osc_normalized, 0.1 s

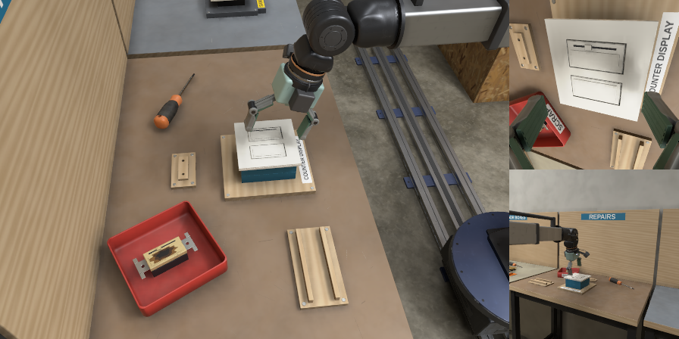R 847 2 109, 34 4 -94, -94 -2 -34, 96. Base. Camera 944 572 700, -7 -63 -77, -99 11 0

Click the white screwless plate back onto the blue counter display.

[0.015, -0.010, -0.019, -0.007, 0.091, -0.008, -1.00, 0.000, 0.000, 0.000]
